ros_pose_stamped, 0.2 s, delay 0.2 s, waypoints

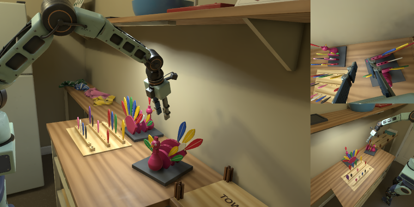R 686 -10 1094, 38 31 -87, 26 -94 -22, 40. Base. Camera 138 -910 1436, 47 84 -27, 87 -48 3
pose: {position: {x: 0.6864, y: -0.0098, z: 1.0944}, orientation: {x: -0.962, y: -0.102, z: -0.214, w: 0.137}}
gripper: {position: 0.0396}
base: {forward: 0.0000, left: 0.0000, turn_left: 0.000}

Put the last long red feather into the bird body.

pose: {position: {x: 0.6639, y: 0.0940, z: 1.0844}, orientation: {x: -0.967, y: -0.095, z: -0.202, w: 0.121}}
